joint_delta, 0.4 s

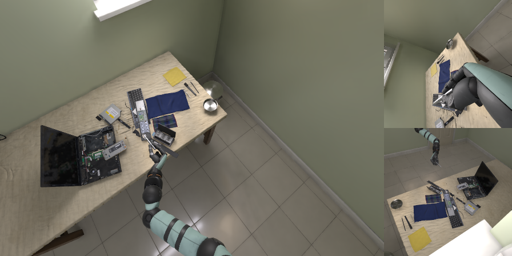R joints -29 3 77 58 -19 126, 528 5 1037, 100 0 -7, -4 -82 -57, 0, tips 15 38 124, 21 53 125, 5 51 124, -12 43 55, -28 40 51. Torso joints 596. Base. Camera 246 -34 1776, 30 -22 -93, -59 -81 0

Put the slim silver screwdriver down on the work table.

Rt501511496i499491496m500496498r500499501l500500500 B492494500
